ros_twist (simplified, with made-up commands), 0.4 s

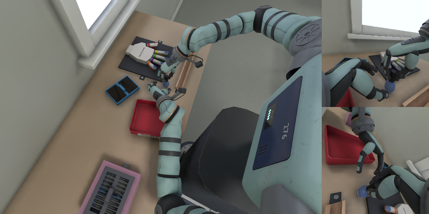R 417 -197 874, 0 0 -100, 66 75 0, 9, tips 13 28 104, 20 49 105, 5 50 105. L 416 -150 871, 2 -78 -63, -100 -3 0, 54, tips 13 -6 105, 18 -72 106, 4 -73 105. Base. Camera 268 227 1513, 15 -40 -90, -90 -44 5

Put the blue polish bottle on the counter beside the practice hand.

right_twist: {linear: {x: -0.006, y: 0.000, z: -0.030}, angular: {x: 0.02, y: -0.02, z: 0.01}}
right_gripper: {position: 0.000}
right_thumb: {thumb_x: 0.000, thumb_y: 0.000, thumb_z: 0.000}
right_index: {index_x: 0.000, index_y: 0.000, index_z: 0.000}
right_middle: {middle_x: 0.000, middle_y: 0.000, middle_z: 0.000}
left_twist: {linear: {x: 0.002, y: -0.058, z: -0.070}, angular: {x: 0.00, y: 0.02, z: 0.02}}
left_gripper: {position: 0.054}
left_thumb: {thumb_x: 0.000, thumb_y: 0.000, thumb_z: 0.000}
left_index: {index_x: 0.000, index_y: 0.000, index_z: 0.000}
left_middle: {middle_x: 0.000, middle_y: 0.000, middle_z: 0.000}
cmd_vel: {linear: {x: 0.000, y: 0.000}, angular: {z: 0.000}}
